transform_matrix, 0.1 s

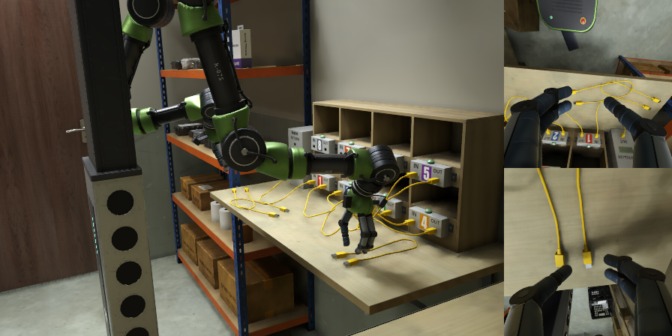R 441 -294 916, -15 -5 -99, 0 -100 5, 46, tips 0 -32 146, 12 31 147, -12 31 146. L 281 211 1061, 25 -1 -97, 0 100 -1, 46, tips 0 32 146, 12 -31 147, -12 -31 146. Base. Camera -247 -1193 1402, 40 89 -23, 91 -42 -5
right matrix: 0.989 0.002 -0.151 0.441 -0.005 -0.999 -0.046 -0.294 -0.151 0.046 -0.988 0.916; gripper: 0.046; thumb: 0.000 -0.032 0.146; index: 0.012 0.031 0.147; middle: -0.012 0.031 0.146
left matrix: -0.968 0.000 0.252 0.281 -0.001 1.000 -0.006 0.211 -0.252 -0.006 -0.968 1.061; gripper: 0.046; thumb: 0.000 0.032 0.146; index: 0.012 -0.031 0.147; middle: -0.012 -0.031 0.146
base: 0.000 0.000 0.000

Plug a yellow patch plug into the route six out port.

right matrix: 0.989 0.003 -0.150 0.441 -0.004 -0.999 -0.046 -0.294 -0.150 0.046 -0.988 0.911; gripper: 0.041; thumb: 0.000 -0.028 0.146; index: 0.012 0.027 0.147; middle: -0.012 0.027 0.146
left matrix: -0.968 0.000 0.252 0.281 -0.002 1.000 -0.007 0.211 -0.252 -0.007 -0.968 1.062; index: 0.012 -0.031 0.146; middle: -0.012 -0.032 0.147
